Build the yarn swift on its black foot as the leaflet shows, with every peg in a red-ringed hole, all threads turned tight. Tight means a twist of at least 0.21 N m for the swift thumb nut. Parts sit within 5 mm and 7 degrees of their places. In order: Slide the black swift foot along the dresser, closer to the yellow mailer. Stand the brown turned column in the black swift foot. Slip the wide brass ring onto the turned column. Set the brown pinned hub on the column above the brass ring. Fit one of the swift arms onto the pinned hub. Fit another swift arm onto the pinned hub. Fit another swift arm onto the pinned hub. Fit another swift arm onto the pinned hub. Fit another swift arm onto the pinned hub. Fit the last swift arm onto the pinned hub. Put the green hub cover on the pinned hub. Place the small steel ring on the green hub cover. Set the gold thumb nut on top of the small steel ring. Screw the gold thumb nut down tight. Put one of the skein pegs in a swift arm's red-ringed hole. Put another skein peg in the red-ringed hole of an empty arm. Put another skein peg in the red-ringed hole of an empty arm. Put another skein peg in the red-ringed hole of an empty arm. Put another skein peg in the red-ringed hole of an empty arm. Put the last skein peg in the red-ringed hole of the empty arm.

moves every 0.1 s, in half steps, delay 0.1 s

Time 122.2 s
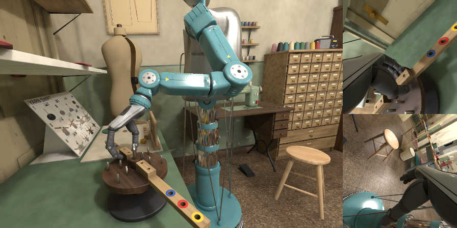C513 R565583550491596473598504482096t515488623i521606624m504606625e604502574 L465554357510598483578503563029t515475624i524431626m506432625e552508389

L500472500
L500444500
L498422502e495480474
L492408508e485478466
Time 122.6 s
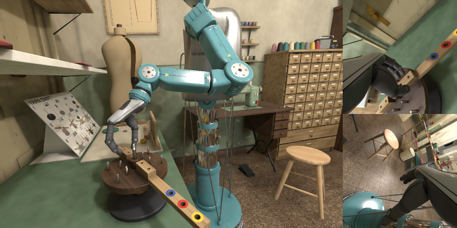C513 R565583550491596473598504482096t515488623i521606624m504606625e604502574 L465546357510598483578503563029t515475625i524431626m506432625e552505386

L483410517502502498500e471480465
L469440531506506498500
L455482545508508496500
L448524560510510496500
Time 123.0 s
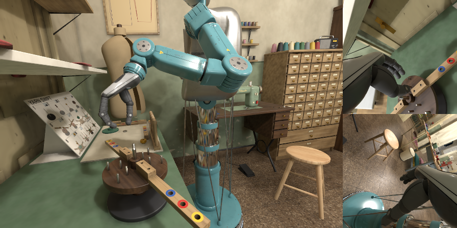C513 R565583550491596473598504482096t515488623i521606624m504606625e604502574 L461531362510598485580501561029t515475625i524431626m506432625e544503380

L446550570510512496500
L455560579512514494500
L465560587512514494500
L479556595512512494500
